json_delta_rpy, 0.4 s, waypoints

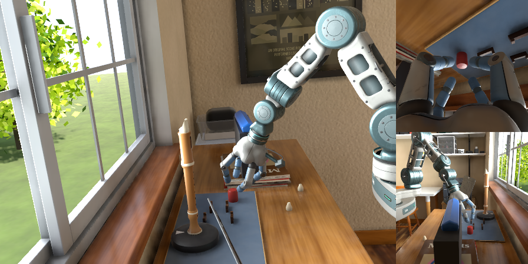R 556 -102 84, 39 -24 -89, 90 28 33, 49, tips 0 -34 157, 33 0 157, 0 34 157, -33 0 157. Base. Camera 524 1025 536, 13 -96 -24, -99 -11 -9

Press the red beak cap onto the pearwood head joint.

{"arm": {"position": {"x": 2.9, "y": -1.9, "z": -7.4}, "rotation": {"roll": -0.2, "pitch": 0.0, "yaw": 0.0}, "thumb": {"thumb_x": 0.0, "thumb_y": -0.2, "thumb_z": 0.1}, "index": {"index_x": 0.4, "index_y": 0.0, "index_z": 0.1}, "middle": {"middle_x": 0.0, "middle_y": 0.4, "middle_z": 0.1}, "ring": {"ring_x": -0.2, "ring_y": 0.0, "ring_z": -0.2}}}
